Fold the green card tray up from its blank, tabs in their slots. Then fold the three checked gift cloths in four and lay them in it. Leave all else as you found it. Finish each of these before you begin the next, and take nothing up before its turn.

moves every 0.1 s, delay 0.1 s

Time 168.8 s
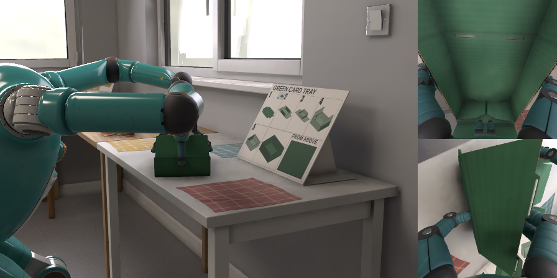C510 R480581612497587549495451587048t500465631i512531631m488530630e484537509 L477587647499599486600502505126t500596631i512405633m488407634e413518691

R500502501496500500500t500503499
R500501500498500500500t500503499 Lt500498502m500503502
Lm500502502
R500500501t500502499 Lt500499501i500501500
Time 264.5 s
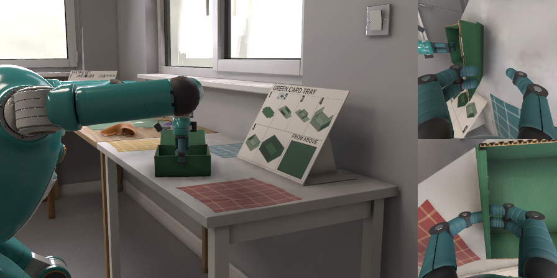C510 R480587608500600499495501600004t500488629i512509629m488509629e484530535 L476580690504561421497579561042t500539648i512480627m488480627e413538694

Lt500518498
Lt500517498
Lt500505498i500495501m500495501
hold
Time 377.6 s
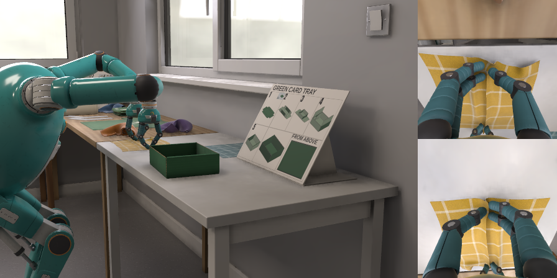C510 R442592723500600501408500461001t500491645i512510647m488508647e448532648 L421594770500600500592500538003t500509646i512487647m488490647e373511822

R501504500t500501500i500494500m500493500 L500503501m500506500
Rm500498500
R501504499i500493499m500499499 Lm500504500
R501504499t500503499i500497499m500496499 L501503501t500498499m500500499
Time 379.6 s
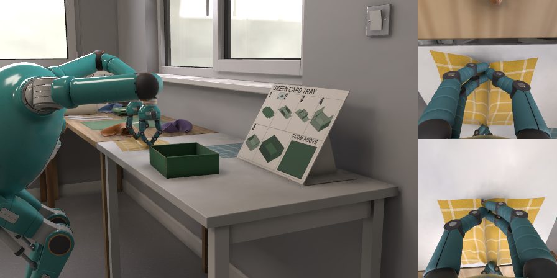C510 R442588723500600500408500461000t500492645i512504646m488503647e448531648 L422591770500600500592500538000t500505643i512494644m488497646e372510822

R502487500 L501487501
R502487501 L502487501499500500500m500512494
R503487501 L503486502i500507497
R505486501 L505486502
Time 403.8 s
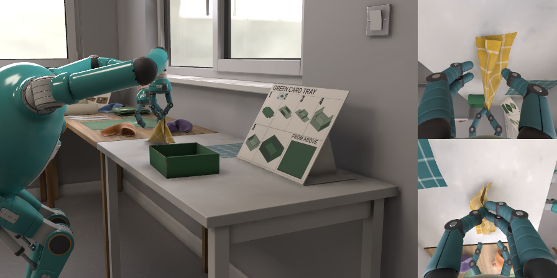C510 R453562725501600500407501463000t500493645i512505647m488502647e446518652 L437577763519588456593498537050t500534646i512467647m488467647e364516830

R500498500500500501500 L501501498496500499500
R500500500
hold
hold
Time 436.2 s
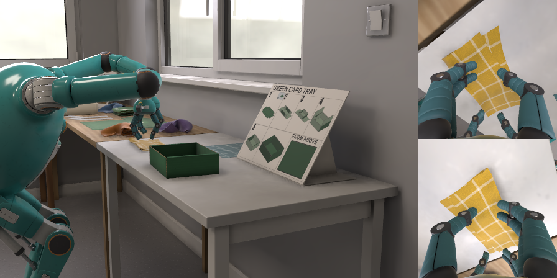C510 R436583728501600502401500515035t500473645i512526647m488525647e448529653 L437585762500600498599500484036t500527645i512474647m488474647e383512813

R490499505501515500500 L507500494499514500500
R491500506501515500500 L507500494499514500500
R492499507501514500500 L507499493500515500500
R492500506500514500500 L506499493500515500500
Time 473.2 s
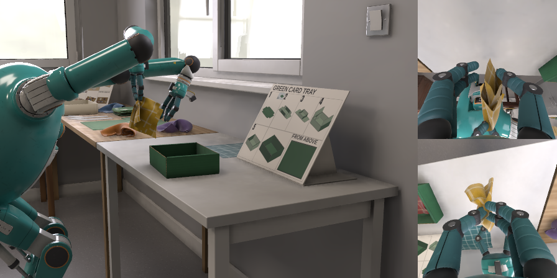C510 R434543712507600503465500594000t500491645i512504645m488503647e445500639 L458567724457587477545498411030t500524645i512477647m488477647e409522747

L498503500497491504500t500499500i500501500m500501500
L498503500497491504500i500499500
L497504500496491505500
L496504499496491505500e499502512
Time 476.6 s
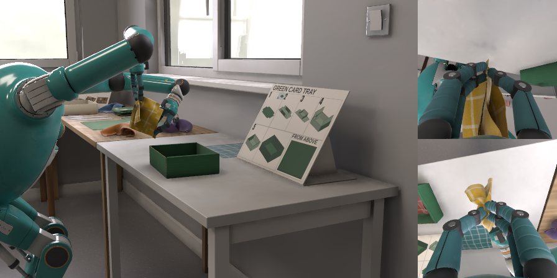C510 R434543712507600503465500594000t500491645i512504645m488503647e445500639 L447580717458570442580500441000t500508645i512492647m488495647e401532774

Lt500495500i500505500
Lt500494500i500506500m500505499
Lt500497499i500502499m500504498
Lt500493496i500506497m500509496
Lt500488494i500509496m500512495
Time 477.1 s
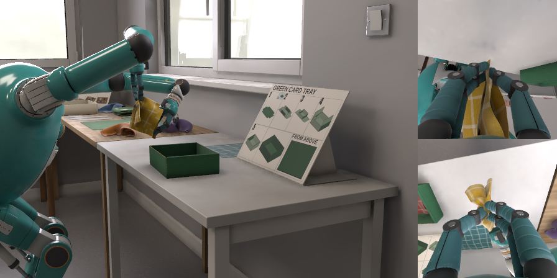C510 R434543712507600503465500594000t500491645i512504645m488503647e445500639 L447580717458570442580500441000t500507647i512495647m488495648e401532774

Lt500485493i500511495m500513494
hold
hold
Lt500487494
hold
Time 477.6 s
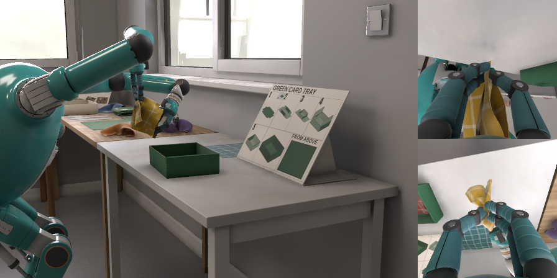C510 R434543712507600503465500594000t500491645i512504645m488503647e445500639 L447580717458570442580500441000t500506646i512497646m488496648e401532774

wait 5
R501501498 L501500501502501500500
R501503497 L502500503503502500500
R502504496 L503499503503504499500
R502504495500499500500 L503499504504504499500
R502504495 L503499504505504499500
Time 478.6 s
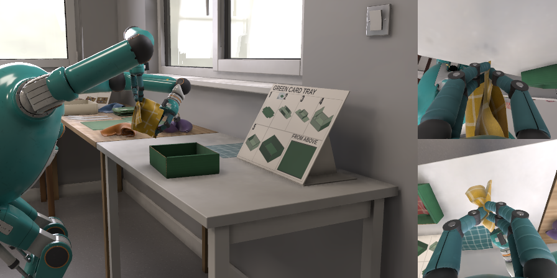C510 R434544711507600503465500594000t500491645i512504645m488503647e445500638 L448580718456572446578501438000t500506646i512497646m488496648e402532771

R502505495 L502499504505505499500
R503506494500499500500 L503499505505505498500
R503506494 L503499505506505498500
R503506494 L503499505506506499500
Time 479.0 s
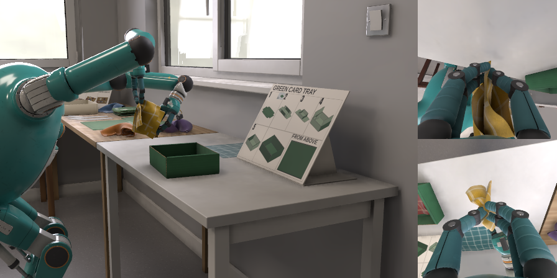C510 R435546708507600503464500593000t500491645i512504645m488503647e446502635 L449580720454576454574504433000t500506646i512497646m488496648e404530767

R503506493 L503498505506506499500
R503507492 L503498504506507498500
R503507492 L502498505506507497500
R503507492 L502498504506507497500
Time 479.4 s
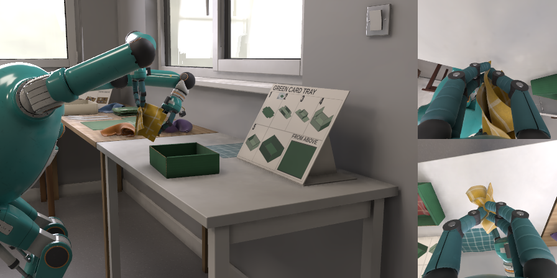C510 R437549705507600503464500593000t500491645i512504645m488503647e448504632 L450579722452581466568509427000t500506646i512497646m488496648e406528762

R503507492 L502497504506507498500
R503508492 L502497504506507498500
R503508493 L502496504505507498500
R503508495 L501496504505507498500
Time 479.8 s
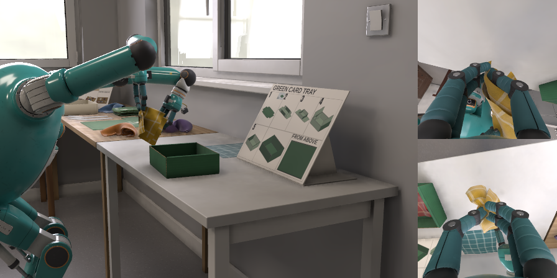C510 R438552702507600503464500593000t500491645i512504645m488503647e449505628 L451578724453585478560513421000t500506646i512498646m488496648e407525758

R502507497 L501497504505506498500
R501508498 L501497505505506498500
R500508499 L501497505505507498500
R500508500 L500498505504507498500
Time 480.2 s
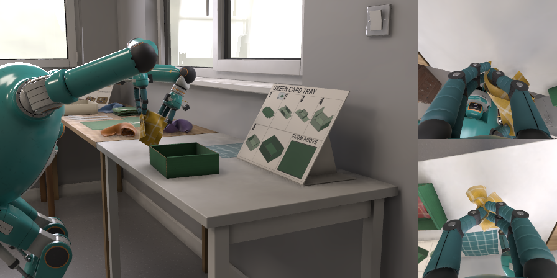C510 R439556700507600503464500593000t500491645i512504645m488503647e449507626 L452577727454588489553517417000t500506646i512498646m488496648e407523756

R500508501 L500498506504506498500
R500507501 L500497506503505498500
R500507500e500500500 L500497506503505499500
R500506500 L500498505503505499500
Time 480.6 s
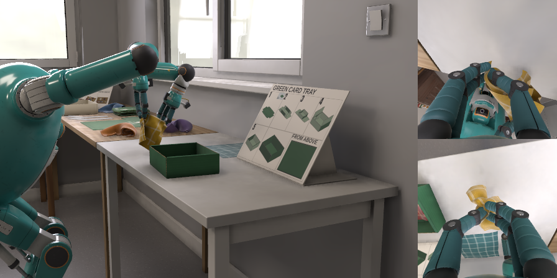C510 R439559700507600503464500593000t500491645i512504645m488503647e450509626 L452576729456590498546521413000t500506646i512498646m488496648e407521755

R501505500 L500498504502504499500
R500504500 L500499503
hold
hold
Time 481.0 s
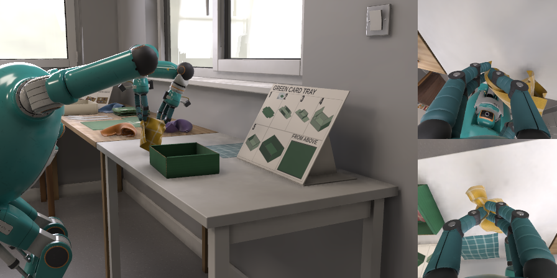C510 R439561700507600503464500593000t500491645i512504645m488503647e450509626 L452575731457590503541523412000t500506646i512498646m488496648e407519755

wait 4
R499500503 L499499503501501500500
R497500507500499500500 L498498506
R496501510 L497497509501502500500
R496501510 L496497510501502500500e496491506
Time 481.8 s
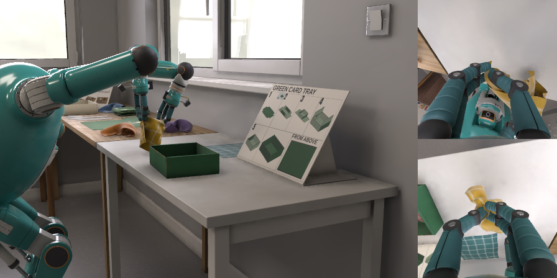C510 R438562702507600503463500593000t500491645i512504645m488503647e450509628 L451574732457590504540523411000t500506646i512498646m488496648e406519756

R496502510 L496497510502502499500e496488506
R496503511 L496498510502503499500e495490507
R496504512 L496499512e497495508
R495506512 L496500513501502500500e494496510
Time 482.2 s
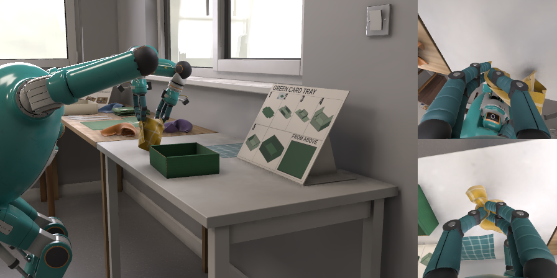C510 R437562706507600503463500593000t500491645i512504645m488503647e450510633 L450573737458590508537525411000t500506646i512498646m488496648e404515759

R495508512 L495501513502502500500
R495509511 L495502513
R495511511500500501500 L495504514501500500500
R496512512 L495506515501500499500
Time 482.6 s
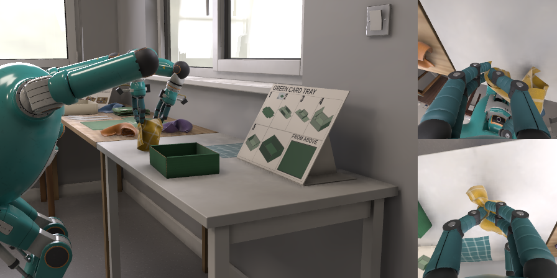C510 R435566712507600503463500593000t500491645i512504645m488503647e450511638 L448574742458590510535527410000t500506646i512498646m488496648e403514763

R495512512 L495507514
R495512512 L495507514501500500500
R495512512 L495507514
R495511512e497501513 L495507514501500500500
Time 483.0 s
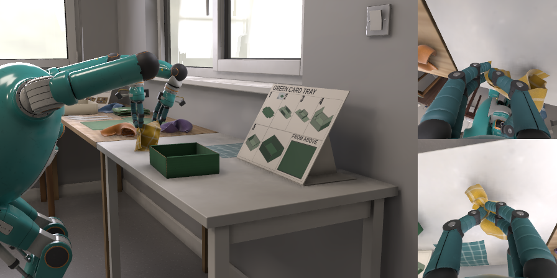C510 R433571717506600502463500593000t500490645i512504645m488503647e449514644 L445577749459590512536528411000t500506646i512498646m488496648e400514769

R495511512e497501512 L495508514
R495511512 L495509513
R495512511 L495510512501500501500
R496511510 L496509511
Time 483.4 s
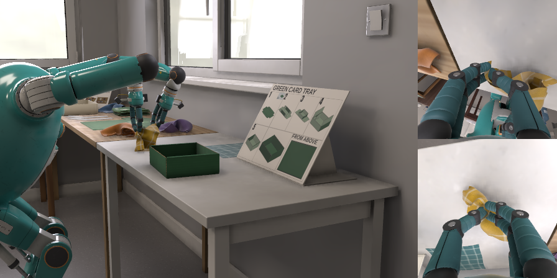C510 R431576722506600503463500593000t500490645i512504645m488503647e448516649 L443580755459590512536529411000t500506646i512498646m488496648e398515773

R496511509 L496509510
R496511509 L496509510
R496511509 L497509510501500500500
R496510508 L497508509
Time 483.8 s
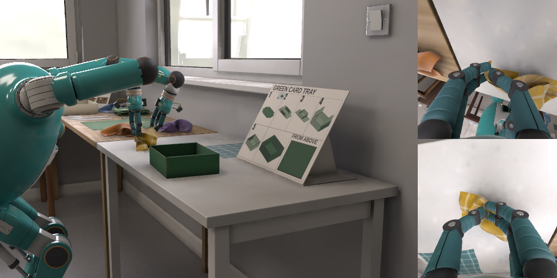C510 R429580726506600502463500593000t500490645i512504645m488503647e447518654 L441584759458590513535530411000t500506646i512498646m488496648e397517776

R497509507 L497508508
R497509506 L497508507
R498508505 L498507506501500500500
R498507504 L499506505
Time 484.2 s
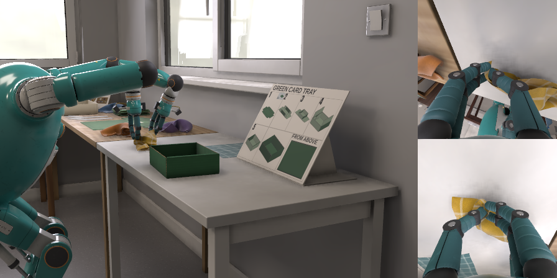C510 R427585730506600503463500593000t500490645i512504645m488503647e446521658 L440588763458590514535530412000t500506646i512498646m488496648e396518779

R499504503
hold
hold
hold
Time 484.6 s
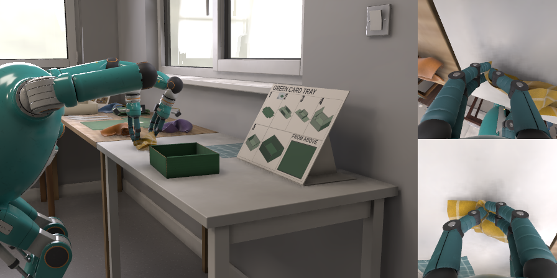C510 R427586731506600503463500593000t500491645i512504645m488503647e446522659 L440589764458589515535531412000t500506646i512498646m488496648e395519779

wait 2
R500499500m500490495
Rt500505496i500501499m500497497
R500498500t500492499i500513501m500512499
Rt500483500i500521501m500521500
R500498499t500481502i500521502m500523501
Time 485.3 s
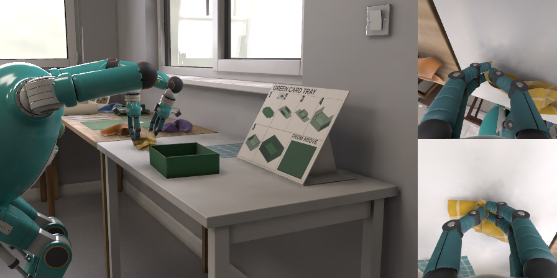C510 R427586731506600503463500593000t500490644i512506645m488505646e446522659 L440589764458589515535531412000t500506646i512498646m488496648e395519779

R500498499t500487501i500513501m500515501
R499494500t500495500
R499490500
R499486500
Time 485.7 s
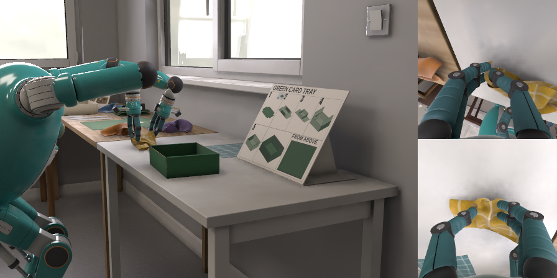C510 R427585731506600503463500593036t500473645i512525647m488525647e446521659 L440589764458589515535531412000t500506646i512498646m488496648e395519779

R499485500
R500485500 L500501502
R501485499499500500500 L500501504
R503486498499500501500 L500501505
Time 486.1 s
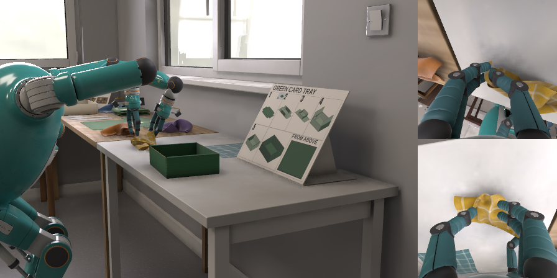C510 R427578731506600503463500593036t500473645i512526647m488526647e445518658 L440589764458589515535531412000t500506646i512498646m488496648e395519779

R506487496499500502500e500492495 L500501505
R510487493499500502500 L501501505
R512487491 L501501505
R514489490500500502500 L501501505
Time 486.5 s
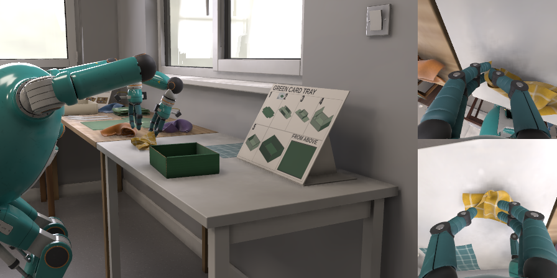C510 R429573729504600501463500593036t500473645i512526647m488526647e446515656 L440590766458589515535531412000t500506646i512498646m488496648e395520780

R515491488499500502500 L500501505
R516493488 L501501505
R516494488499500501500 L501501505
R515496489 L500501505
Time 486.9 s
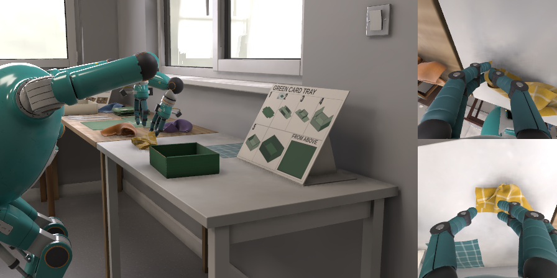C510 R435568724502600501463500593036t500473645i512526647m488526647e447514651 L440590768458589515535531412000t500506646i512498646m488496648e395520780

R513497491500500501500 L500501505
R507499495
hold
hold
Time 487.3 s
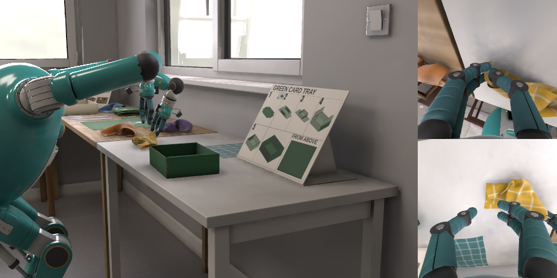C510 R440567720500600500463500593036t500473645i512526647m488526647e449515646 L440591770458589515535531412000t500506646i512498646m488496648e395520781

R500500500
Rm500499500 Li500507497
R501502501t500503499i500497499m500496499 Lt500495497i500500499m500504497
R502504502t500502500i500499500m500499500 Lt500509499i500487501m500490499
R502506503t500504499i500497499m500496499 L501499500t500518500i500479501m500481499
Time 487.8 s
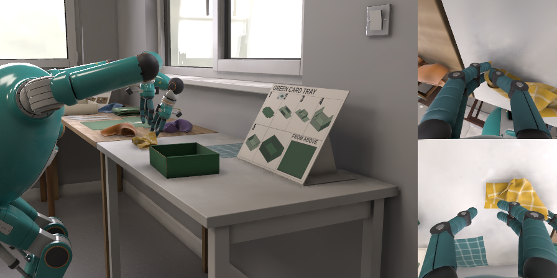C510 R441567720500600500463500593034t500474645i512525646m488524647e449515646 L440591770458589515535531412000t500506646i512497646m488495648e395520781

R503507503t500507499i500494499m500494499 Lt500520500i500478501m500479499
R503507503t500499501i500500501m500501500 Li500486500m500485500
R503508503i500502501 L501497500t500506500m500493500
R503508503500501500500t500496501e499500504 L504490500
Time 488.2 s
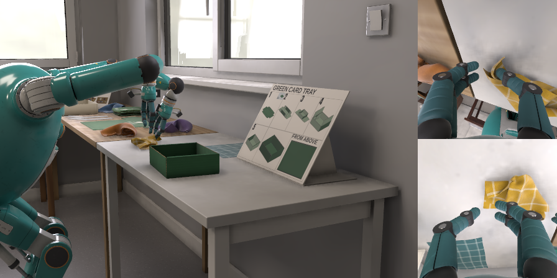C510 R442570722500600500463500593027t500477645i512522646m488522646e449516648 L441590770458589515535531412032t500525646i512476647m488476647e395520780

R504509503 L507483499e504492492
R504508504500500500500 L506483499499501498500
R504509504 L503486499498501495500
R503510504 L500491500497501491500
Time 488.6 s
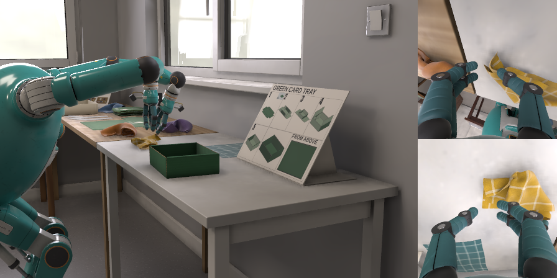C510 R443574723500600500463500593033t500474645i512525647m488524646e449517649 L443584770460591514535529411034t500526646i512475647m488475647e395517779

R504509504 L498493501496501489500
R504509504 L497493500495502488500
R504509503 L497494499495502488500
R503509503 L495496498495502489500
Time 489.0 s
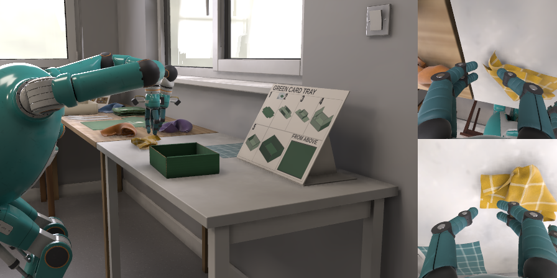C510 R445578725500600500463500593033t500474645i512525647m488525646e449520651 L443581770476597509537518409034t500526646i512475647m488475647e388513786

R503508504 L493497498496501489500
R503507504 L492497498496501489500
R503507503 L492498497496501490500
R502506502 L492499497497501492500
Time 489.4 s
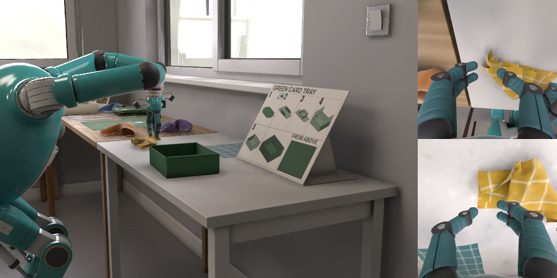C510 R447581727500600500463500593033t500474645i512525647m488525646e449522652 L440580768492600503537506407034t500526646i512475647m488475647e378511795

R502505502 L492500498497501493500
L495500499
hold
R500500500
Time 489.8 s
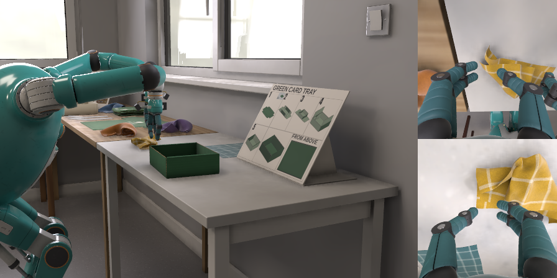C510 R447583727500600500463500593033t500474645i512525647m488525646e449523653 L438579768500600500537500407034t500526646i512475647m488475647e370510800

hold
R500500500500501500500i500499500 L501500500
R501501500500502500500t500504499i500497499m500497499 L505500502499501502500
R501503500500503500500t500502500i500498500m500498500 L510500503499502504500
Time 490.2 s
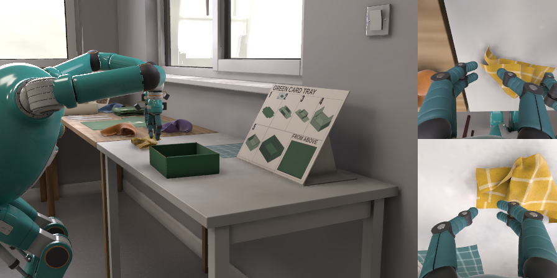C510 R447583727500600500464500593033t500475645i512524647m488524646e449523653 L438579768499600500536500407034t500526646i512475647m488475647e371511799

R502504501500504500500t500504499i500496499m500497499 L512501503498502506500
R502505501500504500500t500500501i500499500m500499500 L512501503498503507500
R502505501500505500500 L511502503498503507500
R502505501500505500500m500500501 L510503503498503508500
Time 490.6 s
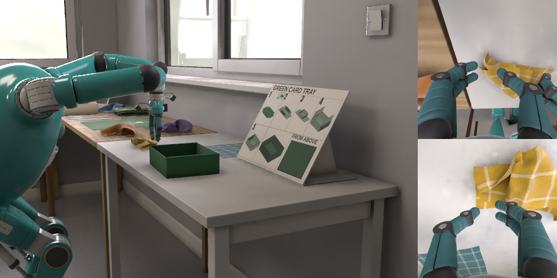C510 R448585727500600500470500595027t500477645i512521646m488522646e449524653 L443580769490599497533501406034t500526646i512475647m488475647e377512796

R502506501500506500500i500501500 L508504502497503508500e519505486
R502506501500506500500 L507504501497504508500
R502506501500506500500 L505504501498504508500
R502505501500505500500 L503506501498503508500
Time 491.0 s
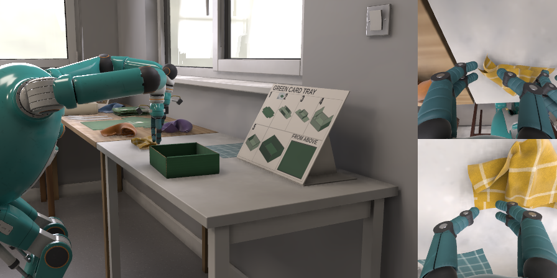C510 R449587728500600500478500598029t500477646i512522646m488522647e449525654 L446581770478597494528500404034t500526646i512475647m488475647e385515790

R502505501500505500500 L502507501498503508500
R502504501500505500500 L500507501498503507500
R501504501500504500500 L498509500499502504500
R501503501500503500500 L496511499
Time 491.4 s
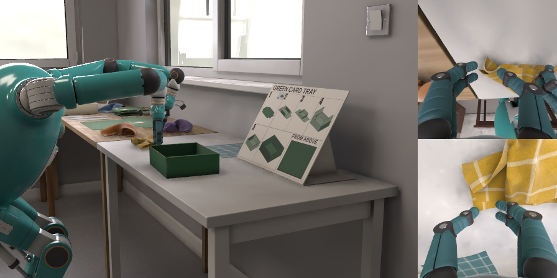C510 R450589728500600500485500599029t500477646i512522646m488522647e449527654 L446584770467594492524500403034t500526646i512475647m488475647e391519785

R500502500500502500500 L497508499
R500501500 L499503500500500500500
hold
hold
hold
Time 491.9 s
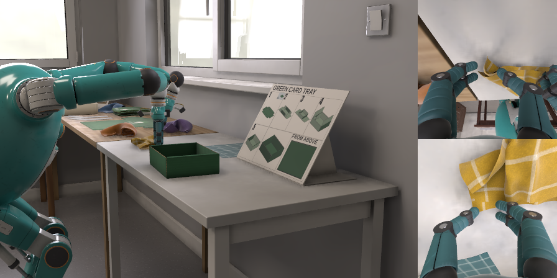C510 R450590728500600500488500599029t500477646i512522646m488522647e449527654 L445587770467594492523500403034t500526646i512475647m488475647e391521785

L500500500500500498500t500498500i500501500m500501500
L499500500501500496500t500495498i500503499m500504499
R500501500500501500500 L497501500501500495500t500496500i500503500m500504500
R500501500500502499500 L496502500501500494500t500497500i500502500m500502500
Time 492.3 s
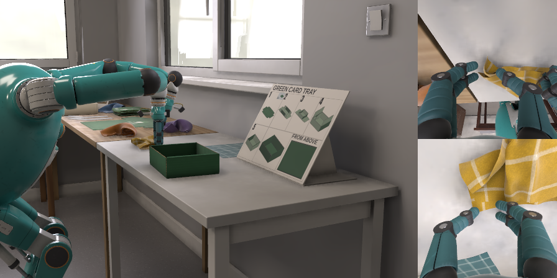C510 R450590729500600500488500599029t500477646i512522646m488522647e449527654 L445587770470595493523500403029t500523645i512476646m488477646e390520787

R501502500 L496504500502500493500t500494499i500504499m500504499
R501501501500501500500 L496505499502500493500t500499500i500501500m500501500
R500501500 L496506499501499494500t500495498i500504499m500505499
R500501500500501500500 L497508499501499495500t500503501i500500501m500500501
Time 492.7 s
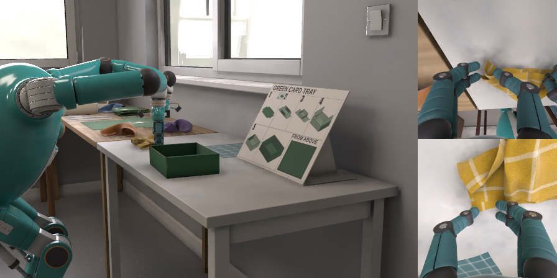C510 R450591729500600500490500600029t500477646i512522646m488522647e449528655 L443589769480598495523500403023t500519645i512479646m488480646e385518791

R500501500500502500500 L497511499
L497512499
R500501500 L499508499m500499500
hold
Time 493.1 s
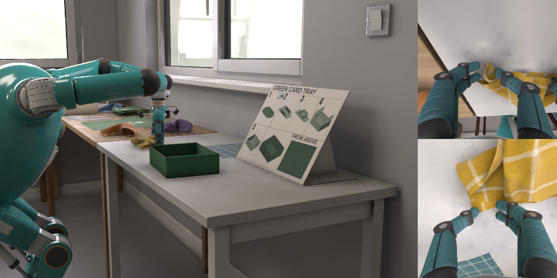C510 R450591729500600500492500600029t500477646i512522646m488522647e449528655 L442593769483598496524500403025t500521645i512479647m488480647e382519794

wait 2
R500501500
R500502500
R500503500
R500504500
